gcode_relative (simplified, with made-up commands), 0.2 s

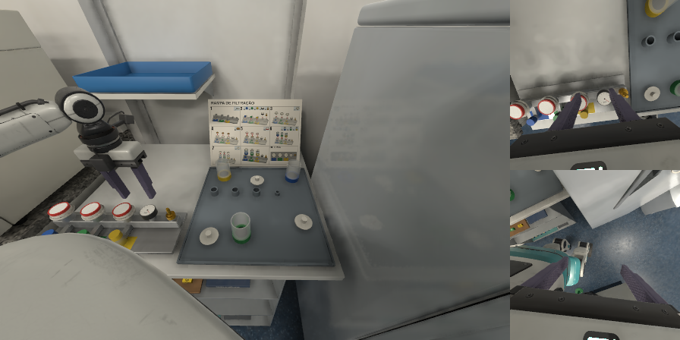R 161 -243 1179, 0 0 -100, 0 -100 0, 128. L 253 518 994, 0 0 -100, 51 -86 0, 68. Base. Head 31 40. Camera 142 44 1372, 65 40 -64, 52 -85 0

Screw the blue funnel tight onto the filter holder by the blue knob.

T2 G91 G1 X41.3 Y-23.8 Z0.9 A0.2 B0.0 C-0.4 S68.0
